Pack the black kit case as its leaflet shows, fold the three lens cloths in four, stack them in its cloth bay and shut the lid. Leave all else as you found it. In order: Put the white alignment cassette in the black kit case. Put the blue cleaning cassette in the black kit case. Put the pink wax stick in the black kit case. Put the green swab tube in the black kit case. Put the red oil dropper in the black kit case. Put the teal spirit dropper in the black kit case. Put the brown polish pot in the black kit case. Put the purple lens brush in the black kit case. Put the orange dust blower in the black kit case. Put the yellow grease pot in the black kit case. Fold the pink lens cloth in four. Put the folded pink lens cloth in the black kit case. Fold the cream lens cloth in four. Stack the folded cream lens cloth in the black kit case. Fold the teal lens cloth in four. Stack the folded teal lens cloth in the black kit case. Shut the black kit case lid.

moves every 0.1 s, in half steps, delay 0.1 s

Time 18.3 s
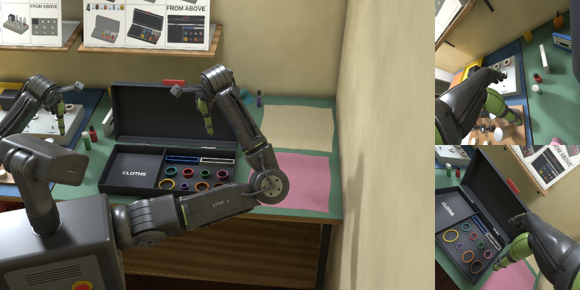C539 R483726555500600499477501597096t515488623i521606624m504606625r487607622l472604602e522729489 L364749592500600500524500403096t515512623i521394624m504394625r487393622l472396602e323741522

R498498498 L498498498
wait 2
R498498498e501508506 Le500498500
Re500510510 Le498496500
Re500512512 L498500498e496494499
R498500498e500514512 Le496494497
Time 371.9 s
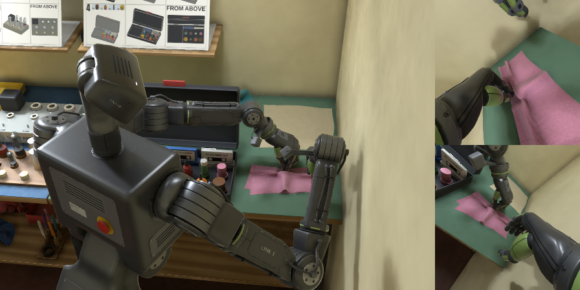C539 R556754520500600500503500600049t514515625i521579625m504579626r488580622l472582610e537754444 L543779563503600500401503512000t514458626i522451625m504452626r487453621l472451609e444721558

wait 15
L496498501t502484495i498508497m500503498
L496494501t502479492i498511495m500504497
L498486500t502485494i499507497m500502498r500498500l500497500
L498478500t502495498i499502499m500498500r500496500l500495500
L494472499t501507500i499494500m500492501r500493500l499489501
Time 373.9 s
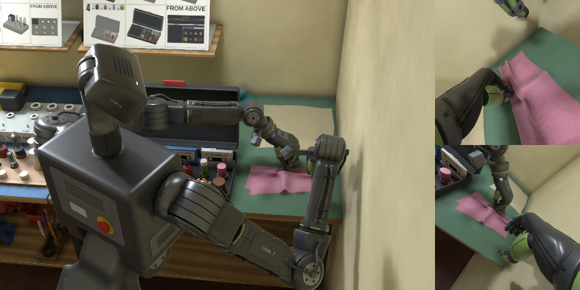C539 R556754520500600500503500600049t514515625i521579625m504579626r488580622l472582610e537754444 L543778563503600500401503512000t514456625i522450626m504451625r487453621l472451609e443721559

L490470496t501506500i499496500m500494500r500492500l500493500
L481470493t501512499i500488500m500488500r500488500l500489500
L468474487500502500500t500504500i500495500m500496500r500494500l501497499
L450478482500502502500t500514500i500486500m500487500r500488500l500489500
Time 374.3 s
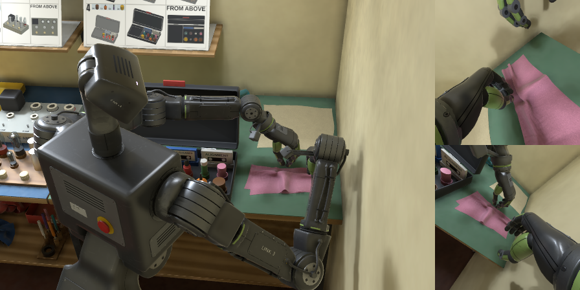C539 R556754520500600500503500600049t514515625i521579625m504579626r488580622l472582610e537754444 L542772562504600500401504512004t515463625i521444626m504443625r487443621l472441609e441719562

L439482476t500505500i500496500m500496500r500495500l500495500
L437488476500502502500t500515500i500485500m500487500r500485500l500486500
L443494479t500503500i500497500m500497500r500496500l500496500e457494528
L450500482t500513500i500487500m500487500r500488500l500486500
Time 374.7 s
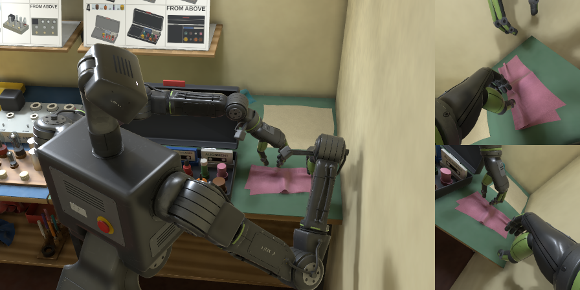C539 R556754520500600500503500600049t514515625i521579625m504579626r488580622l472582610e537754444 L530769558503600500401503513025t515473625i521433626m504433626r487433621l472431609e430718570

L458504485t500503500i500498500m500497500r500498500l500497500
L464508486t500511500i500489500m500489500r500489500l501489500
L469506489t500503500i500498500m500498500r500497500l501498499
L479504495t500508500i500493500m500493500r500492500l501494499
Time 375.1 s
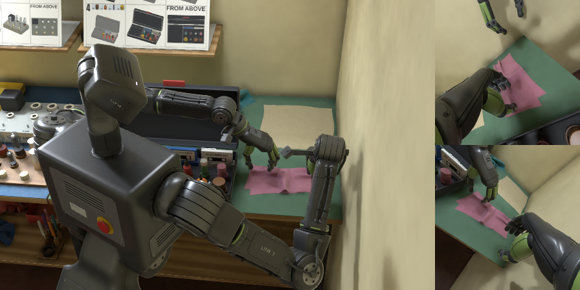C539 R556754520500600500503500600049t514515625i521579625m504579626r488580622l472582610e537754444 L521770555502600500401502513044t515483625i521423626m504424626r487423621l472421610e422718574

L486502496l500496499
L492500497l500497500
Ll500498500
hold
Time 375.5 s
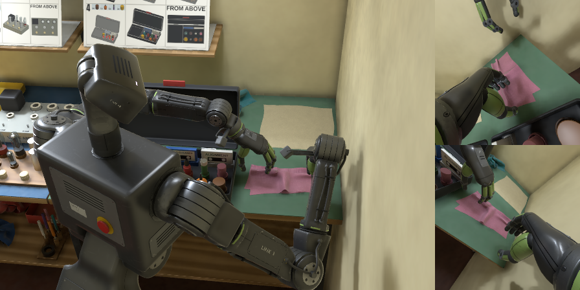C539 R556754520500600500503500600049t514515625i521579625m504579626r488580622l472582610e537754444 L518771554502600500401502513058t515490625i521417626m504417626r487416621l473414609e420719575

hold
L498500500
L498504500
L498508500
L498512500
L498516500
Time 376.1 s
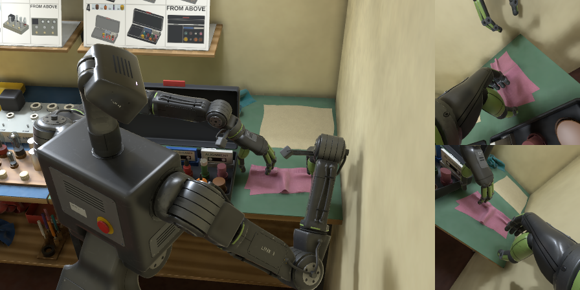C539 R556754520500600500503500600049t514515625i521579625m504579626r488580622l472582610e537754444 L518772554502600500401502513059t515490625i521417626m504417626r487416621l473414609e420719575

L500518500500500502500
L500518500
L498516500
L498510500
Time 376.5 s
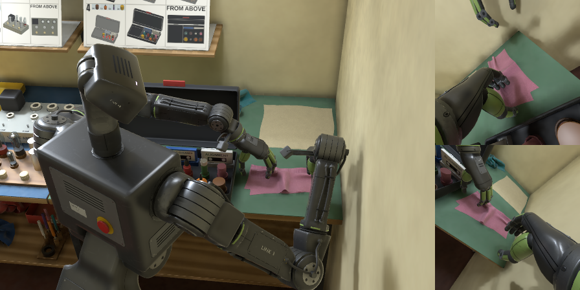C539 R556754520500600500503500600049t514515625i521579625m504579626r488580622l472582610e537754444 L519776554501600500401501513059t515490625i521417626m504417626r487416621l473414609e421721574

L498504500
hold
hold
hold
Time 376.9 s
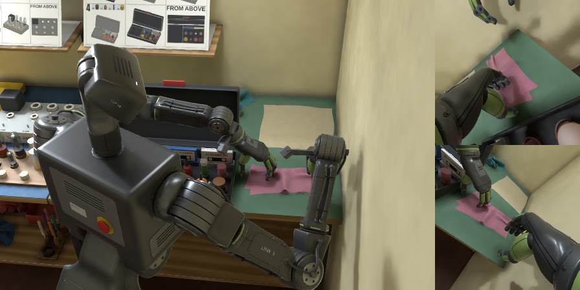C539 R556754520500600500503500600049t514515625i521579625m504579626r488580622l472582610e537754444 L519778554501600500401501513059t515490625i521417626m504417626r487416621l473414609e421722573

L498500498
hold
L498502500
hold
L496502499
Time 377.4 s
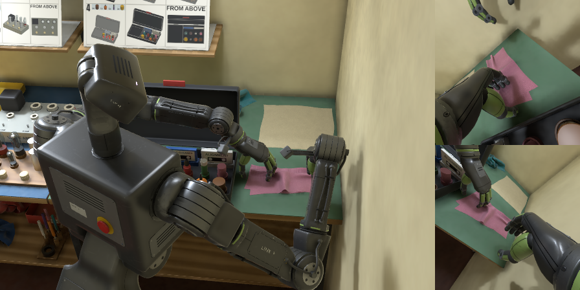C539 R556754520500600500503500600049t514515625i521579625m504579626r488580622l472582610e537754444 L519779554501600500401501513059t515490625i521417626m504417626r487416621l473414609e421723573

L496502499
L496504499
Lm500499500
hold
Li500500499
hold
Lt501499499
hold
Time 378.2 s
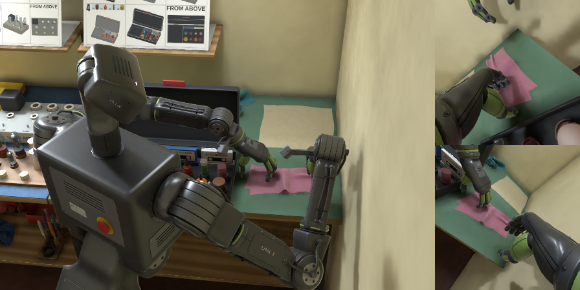C539 R556754520500600500503500600049t514515625i521579625m504579626r488580622l472582610e537754444 L519779554501600500401501513059t515490624i521417625m504416625r487416621l473414609e421723573

Lm501499500
hold
L498502500t500499500i500501500m500501500r500502500l500502500
L500502498t499499501
Lt499496500i500502500m500500501r500506500l500506500
L500502498500500498500t500491500i500504500m500501500
Lt500488499i500505500m500501500
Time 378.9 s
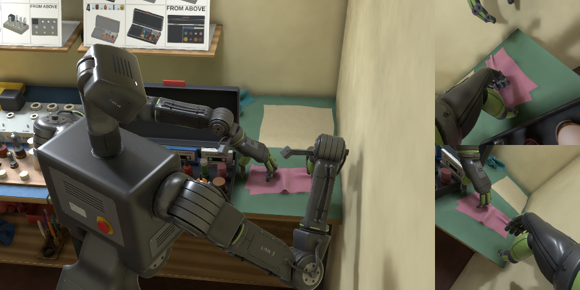C539 R556754520500600500503500600049t514515625i521579625m504579626r488580622l472582610e537754444 L519779554501600500401501513058t515490624i521418625m504418625r487418621l473417609e421723573

L502502498t501487499i500506500m500502500r500502500l500502500
Lm500502500r500502500l500502500
L502500498t501489499i500504500m500504500r500504500l500503500
L502500500i500504500m500504500r500505500l500504500
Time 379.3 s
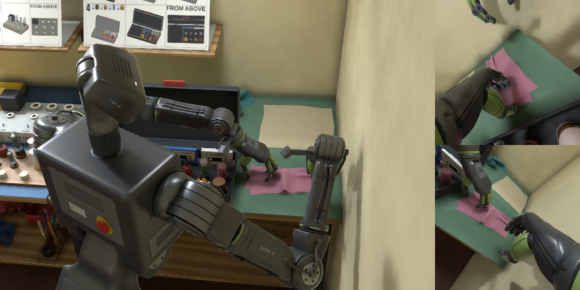C539 R556754520500600500503500600049t514515625i521579625m504579626r488580622l472582610e537754444 L520779554502600500401502513044t515481624i521424625m504420625r487422622l473421609e421723572

L502500500t500493500i500505500m500504500l500504500
L500502500t500495500i500505500m500504500r500504500l500504500
L500502500500500498500t500497500r500504500l500504500
L500502498m500503500r500504500l500504500
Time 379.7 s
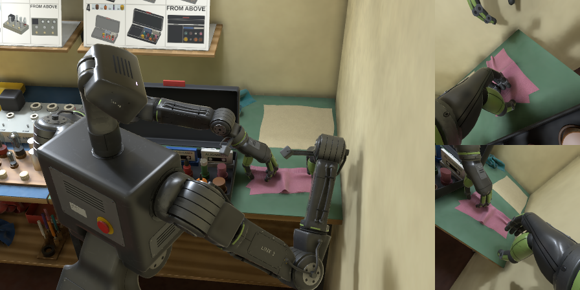C539 R556754520500600500503500600049t514515625i521579625m504579626r488580622l472582610e537754444 L521779554502600500401502514032t516474623i521428625m504424625r487427622l473425609e422723572

Lt500498500r500504500l500504500
L502502498t499499500m500502500
Ll500502500
L502502500t500499500r500501500
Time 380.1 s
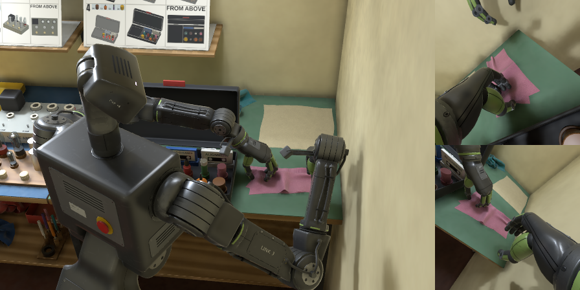C539 R556754520500600500503500600049t514515625i521579625m504579626r488580622l472582610e537754444 L521779553503600500401503514031t516475624i521431625m504427625r487432622l473430609e422723572

L500500500t500499500i500499500l500501500
Lt500499500r500501500
hold
Lt499499500
hold
Lt499500500
Lt500496499i500502500m500501500
L500502500498500498500t500492499i500503500m500502500
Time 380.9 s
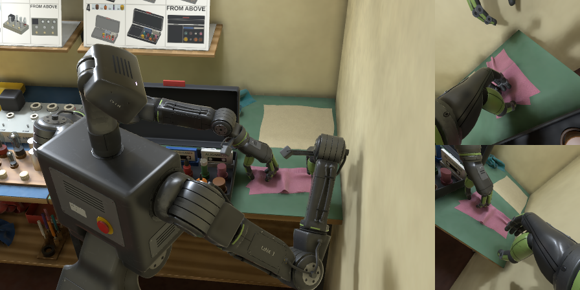C539 R556754520500600500503500600049t514515625i521579625m504579626r488580622l472582610e537754444 L522779553503600500401503514032t515476624i521430625m504428625r487434621l473431609e423723572

L502502500t500489498i500505499
Lt500488498m500502500
L502500498t500490498i500504499m500503500r500502500l500502500
L502498498
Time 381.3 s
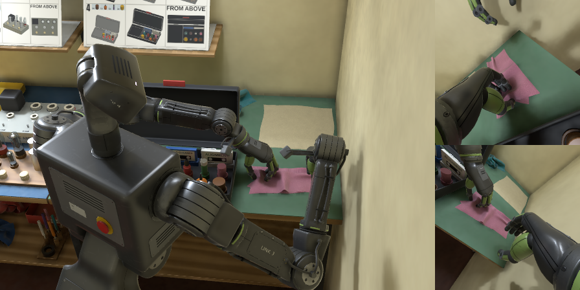C539 R556754520500600500503500600049t514515625i521579625m504579626r488580622l472582610e537754444 L522779553503600499401503514022t516469623i521434624m504430625r487434621l473431609e423724572

L502500498500500498500t500496499i500503500m500502500r500503500l500503500
L500500498m500502500
L500500498t500498500i500502500r500502500l500502500
L500500498t500498500i500502500m500501500r500502500l500502500
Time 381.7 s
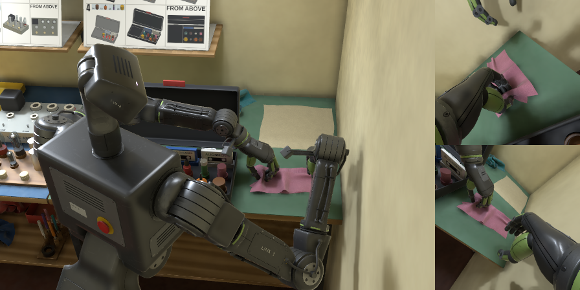C539 R556754520500600500503500600049t514515625i521579625m504579626r488580622l472582610e537754444 L523779553504600499401504514012t516463622i521437624m504434624r487436621l472434609e423724571

L500500498t500497500i500502500m500501500l500502500
L502502498i500502500m500501500r500502500l500502500
Lt501496499
L502502500500500498500i500503499m500502500r500502500l500502500
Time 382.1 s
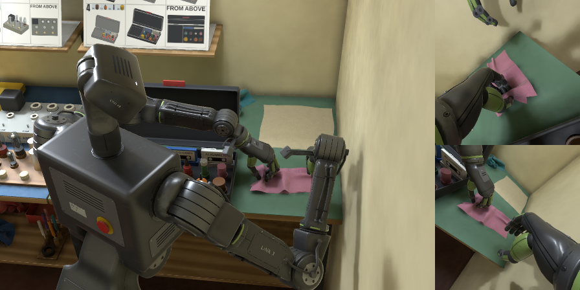C539 R556754520500600500503500600049t514515625i521579625m504579626r488580622l472582610e537754444 L524779553504600499401504514011t515464623i521439624m504436624r487438621l472437609e424724571

Lt501494498
hold
L498500500
Lt500498500
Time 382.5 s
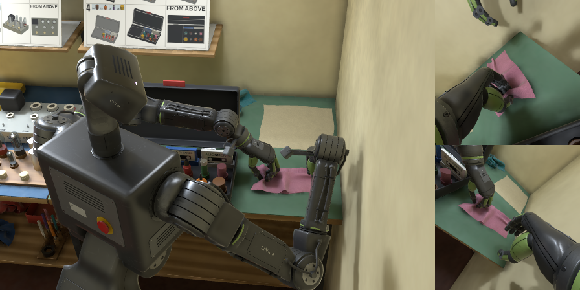C539 R556754520500600500503500600049t514515625i521579625m504579626r488580622l472582610e537754444 L525780553505600499401505514006t516460621i521441623m504438624r487440621l472438609e424724571

Lr500501500
Ll500501500
L498500500i499502501m500501501
Lt500498499r500501500
Li500502500m500501500l500501500
Lt500499500m500501500r500502500l500502500
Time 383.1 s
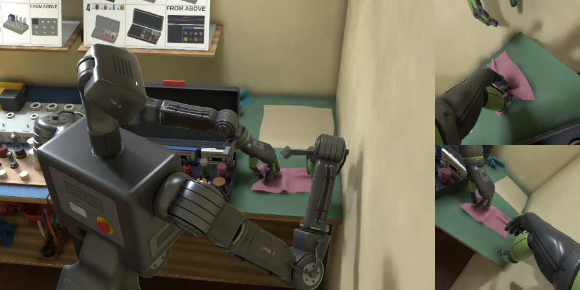C539 R556754520500600500503500600049t514515625i521579625m504579626r488580622l472582610e537754444 L525779553505600499401505514003t516459621i520443624m504439624r487442621l472439609e424724571

Lt500501501i501500500
L496502499t500502501
Lt500502501
Lt500502501i499499501m500500501
Lt500503501m500499501
Lt500502501m500500501r500501500l500501500
Lt501494498i500503499m500502499
L498502502t501487495i500507497m500504498
Lt502484494i500509497m500505498r500501500l500501500
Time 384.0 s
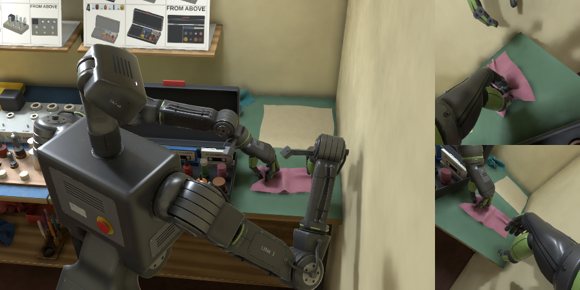C539 R556754520500600500503500600049t514515625i521579625m504579626r488580622l472582610e537754444 L525779553505600499401505514004t516460623i521443625m504440625r487444622l472442609e424724571

L496500499
hold
L498500500r500501500l500501500
Lt501486494m500504499
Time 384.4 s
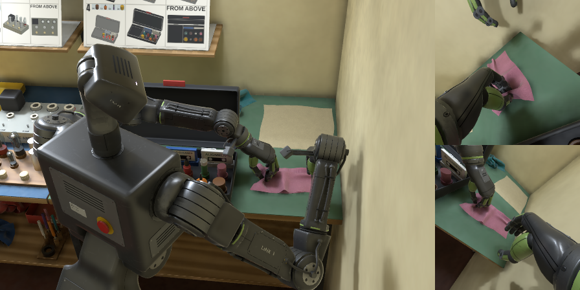C539 R556754520500600500503500600049t514515625i521579625m504579626r488580622l472582610e537754444 L525779553505600499401505514000t516458622i521443625m504442624r487445622l472443609e424724571

L500500500i499509497r500501500
Lr500501500
Li499510497
Lt502485494r500501500l500501500
hold
Lt502484494m500504499r500501500
L498494500i500510496
L498488500r500501500l501501500
L502482500t502484493m501504498r500502500
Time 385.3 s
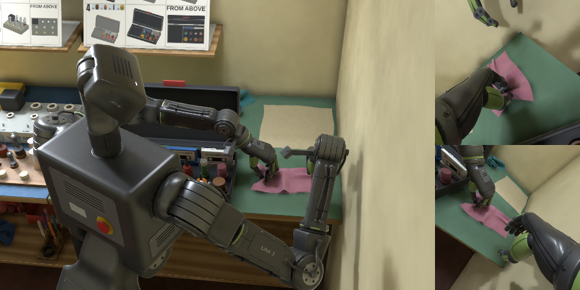C539 R556754520500600500503500600049t514515625i521579625m504579626r488580622l472582610e537754444 L525779553505600499401505514000t516458623i521443625m504443624r487446622l472445609e425724571

L502478498i499511496
L504474499
L507470497t501484493
L509468497
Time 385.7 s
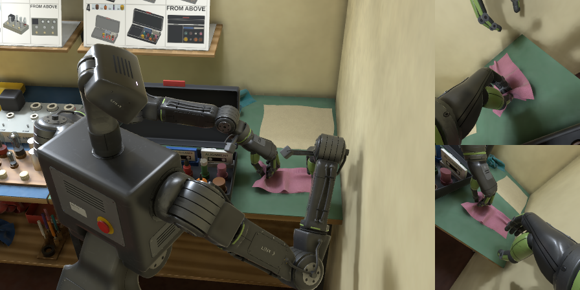C539 R556754520500600500503500600049t514515625i521579625m504579626r488580622l472582610e537754444 L526775553505600499401505514000t516458623i521443625m505443624r487448622l473446609e425722571

L509468497
L504478499
L500490500
hold
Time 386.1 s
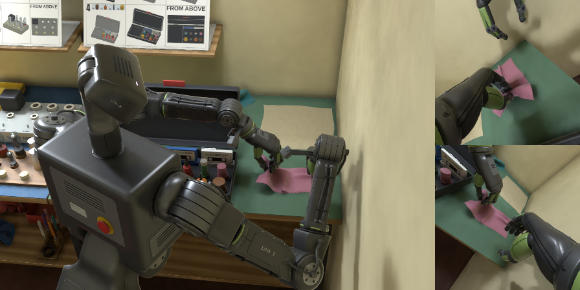C539 R556754520500600500503500600049t514515625i521579625m504579626r488580622l472582610e537754444 L528769552505600499401505514000t516458623i521443625m505443624r487448622l473446609e427720571

hold
L500494500
L502486498
L507474497500500502500
L513466496
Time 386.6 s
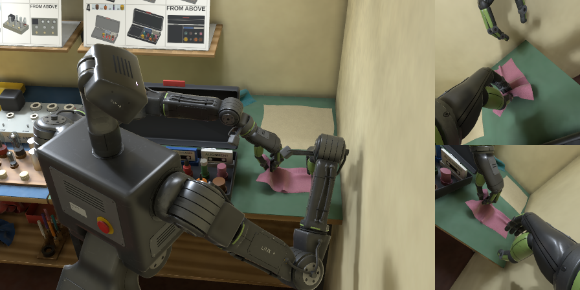C539 R556754520500600500503500600049t514515625i521579625m504579626r488580622l472582610e537754444 L528768553505600499401505514000t516458623i521443625m505443624r487448622l473446609e428719571

L517458497
L519452497502500502500
L519450497
L519448497e524466492
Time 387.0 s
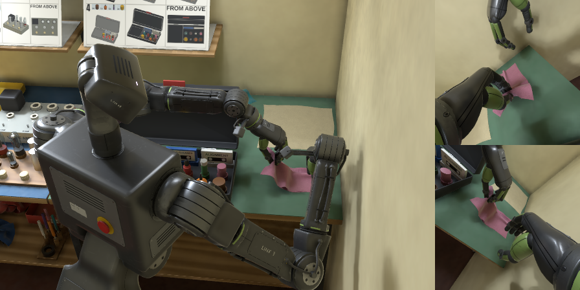C539 R556754520500600500503500600049t514515625i521579625m504579626r488580622l472582610e537754444 L532760552503600499401503514000t516458623i521443625m505443624r487448622l473446609e432714570

L515448496500500502500
L512448498
L507448497
L503446496
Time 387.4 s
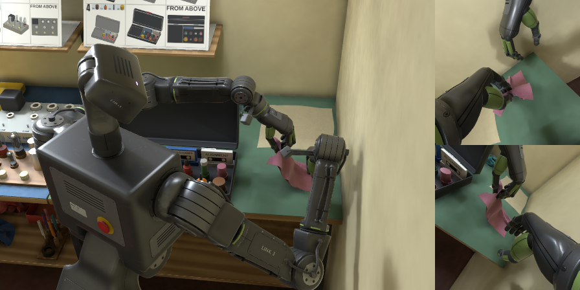C539 R556754520500600500503500600049t514515625i521579625m504579626r488580622l472582610e537754444 L536750551502600500401502514000t516458623i521443625m505443624r487448622l473446609e437708568

L498446498500500502500
L498444498
L496446497
L494444497502500500500
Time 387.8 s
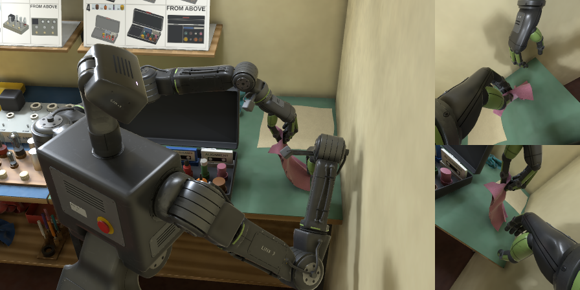C539 R556754520500600500503500600049t514515625i521579625m504579626r488580622l472582610e537754444 L537739551501600499401501514000t516458623i521443625m505443624r487448622l473446609e439702567

L492446499
L490446498e502466498
L486448498e496466501
L484448497
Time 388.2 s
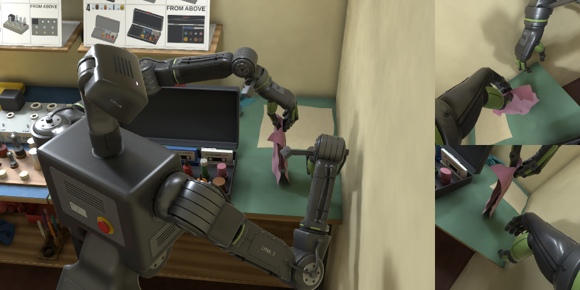C539 R556754520500600500503500600049t514515625i521579625m504579626r488580622l472582610e537754444 L536727551500600500401500514000t516458623i521443625m505443624r487448622l473446609e439695567

L486452498
L488458498
L490470498
L492480499
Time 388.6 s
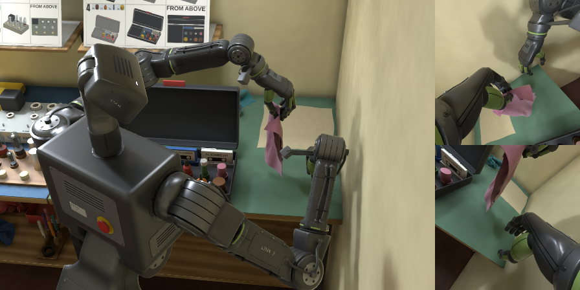C539 R556754520500600500503500600049t514515625i521579625m504579626r488580622l472582610e537754444 L533717550500600500401500514000t516458623i521443625m505443624r487448622l473446609e438690567

hold
hold
hold
hold
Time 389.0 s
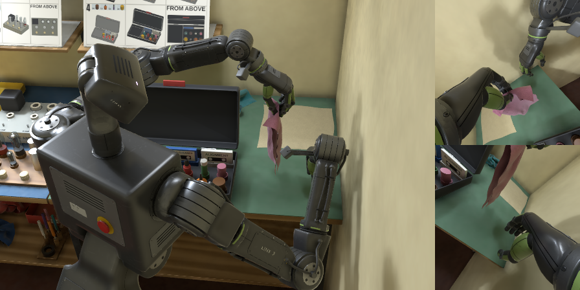C539 R556754520500600500503500600049t514515625i521579625m504579626r488580622l472582610e537754444 L533715550500600500401500514000t516458623i521443625m505443624r487448622l473446609e438689567

hold
hold
hold
hold
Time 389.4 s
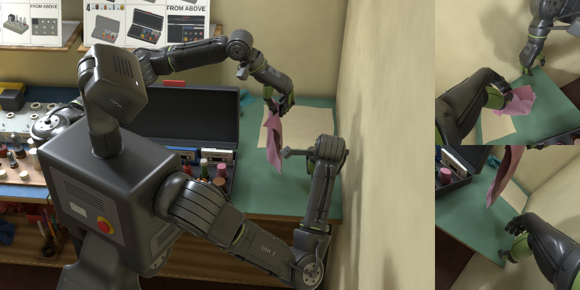C539 R556754520500600500503500600049t514515625i521579625m504579626r488580622l472582610e537754444 L533715550500600500401500514000t516458623i521443625m505443624r487448622l473446609e438689567

L496498499
hold
hold
hold
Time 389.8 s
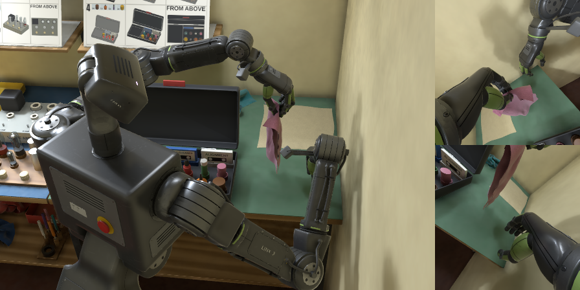C539 R556754520500600500503500600049t514515625i521579625m504579626r488580622l472582610e537754444 L533715550500600500401500514000t516458623i521443625m505443624r487448622l473446609e437689567

hold
hold
hold
hold
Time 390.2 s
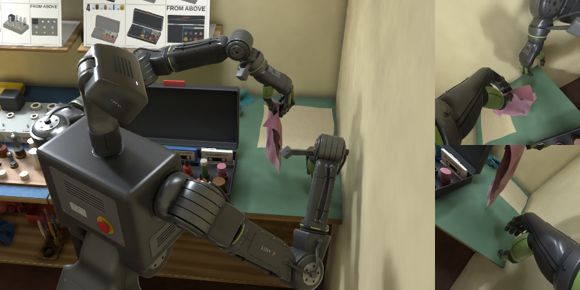C539 R556754520500600500503500600049t514515625i521579625m504579626r488580622l472582610e537754444 L533715550500600500401500514000t516458623i521443625m505443624r487448622l473446609e437689567

hold
hold
hold
hold
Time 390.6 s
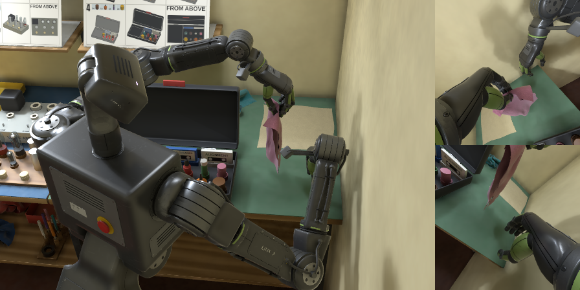C539 R556754520500600500503500600049t514515625i521579625m504579626r488580622l472582610e537754444 L533715550500600500401500514000t516458623i521443625m505443624r487448622l473446609e437689567

hold
hold
hold
hold
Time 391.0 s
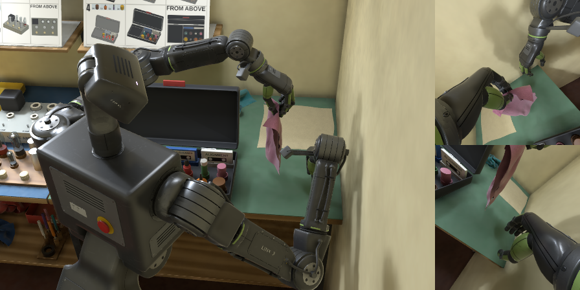C539 R556754520500600500503500600049t514515625i521579625m504579626r488580622l472582610e537754444 L533715550500600500401500514000t516458623i521443625m505443624r487448622l473446609e437689567

hold
hold
L492496499
L488492500
L480484501
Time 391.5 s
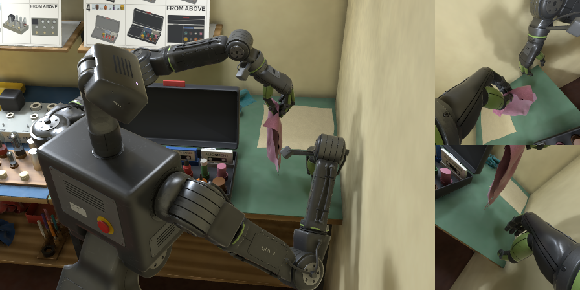C539 R556754520500600500503500600049t514515625i521579625m504579626r488580622l472582610e537754444 L533715550500600500401500514000t516458623i521443625m505443624r487448622l473446609e437689568

L472478500
L462472498
L454468499500500502500
L445466501
